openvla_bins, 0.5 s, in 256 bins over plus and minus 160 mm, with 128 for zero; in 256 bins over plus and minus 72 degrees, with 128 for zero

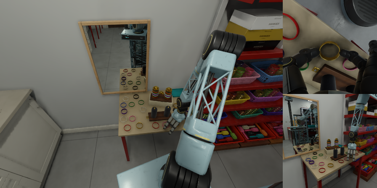R 303 258 1073, -1 71 70, -79 43 -45, 53, tips 0 -40 164, 30 111 168, 0 36 167, -30 111 168. Base. Camera 956, 0 -71 -71

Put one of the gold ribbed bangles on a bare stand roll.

127 106 107 128 126 126 64 128 128 128 128 121 132 128 128 128 128 121 132 128 128 128
